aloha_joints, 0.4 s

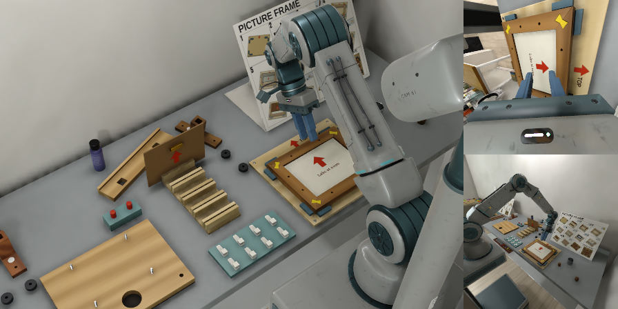R joints 6 52 -15 88 1 71 69, 495 -165 97, -53 -2 -85, 85 1 -53, 30. Torso joints 516. Base. Camera -302 643 1224, 55 -40 -73, -58 -81 0
[0.107, 0.911, -0.266, 1.542, 0.025, 1.233, 1.210, 0.28, 0.516, 0.000, 0.000, 0.000]

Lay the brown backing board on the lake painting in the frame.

[0.056, 0.863, -0.250, 1.555, 0.055, 1.220, 1.255, 0.20, 0.516, 0.000, 0.000, 0.000]
